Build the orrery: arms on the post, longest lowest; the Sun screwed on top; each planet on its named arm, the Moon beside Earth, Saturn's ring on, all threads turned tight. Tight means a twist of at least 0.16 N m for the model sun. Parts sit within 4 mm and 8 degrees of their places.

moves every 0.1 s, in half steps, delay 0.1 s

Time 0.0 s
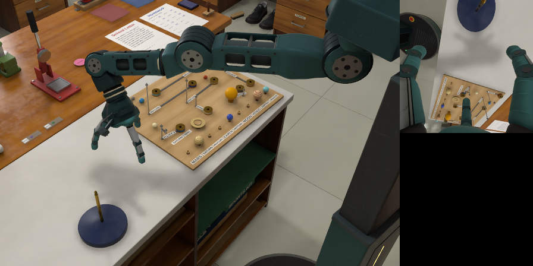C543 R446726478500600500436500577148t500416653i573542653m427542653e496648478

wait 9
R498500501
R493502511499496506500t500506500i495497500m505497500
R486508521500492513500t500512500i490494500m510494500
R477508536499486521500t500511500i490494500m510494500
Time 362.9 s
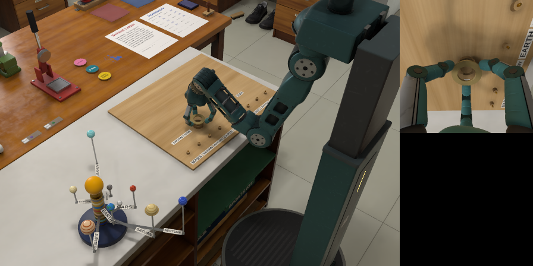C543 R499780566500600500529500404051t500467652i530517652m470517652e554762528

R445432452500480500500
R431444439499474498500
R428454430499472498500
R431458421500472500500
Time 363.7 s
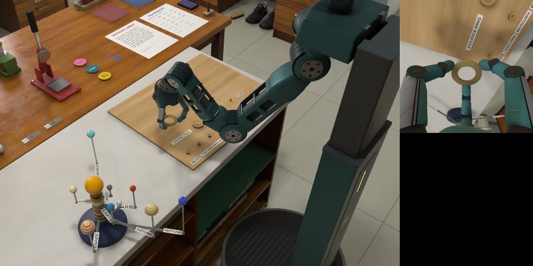C543 R473758537501600501562500422051t500467652i530517652m470517652e528750521

R454472402498472501500
R460472399498474501500
R466472398500474500500
R470472398500474500500
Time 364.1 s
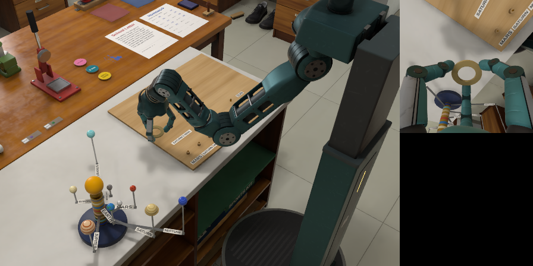C543 R463752515501600500577500436051t500467652i530517652m470517652e521744511

R476474395498474501500
R481474392498474501500
R487474391498474501500
R494474392498476501500
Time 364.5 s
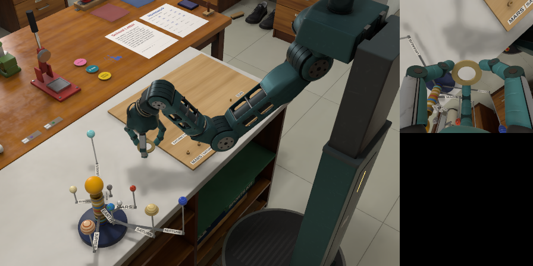C543 R458746492501600501588500453051t500467652i530517652m470517652e516737499

R499474392498476501500
R503474392500476500500
R509474391500476500500
R515474392498476501500
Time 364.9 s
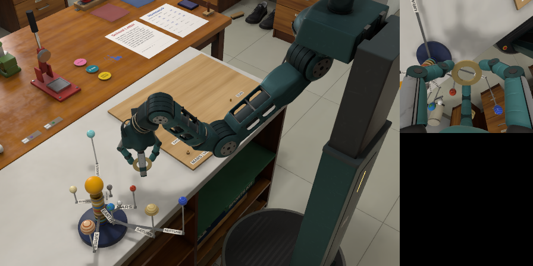C543 R458741468501600501595499469051t500467652i530517652m470517652e516730486

R519474395498478501500
R521474400498478501500
R524476410500480500500
R524478421500484500500
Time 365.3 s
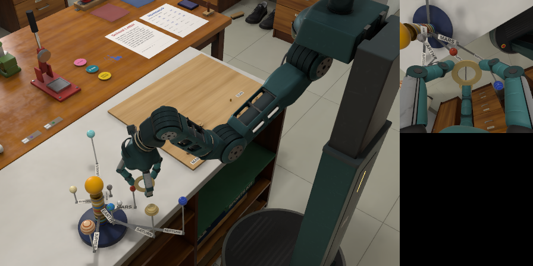C543 R463735446500600501599500486051t500467652i530517652m470517652e518723474

R521482437498486501500
R517488452498488501500
R511502474
R504514491
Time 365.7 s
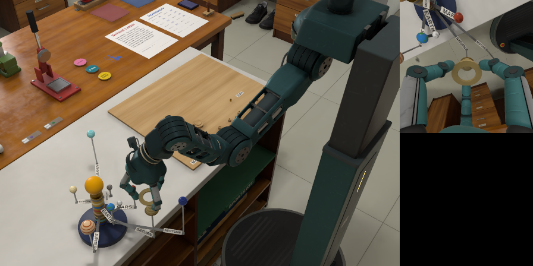C543 R467732433500600501600500496051t500467652i530517652m470517652e521718466

hold
hold
hold
R501506502
R503510501
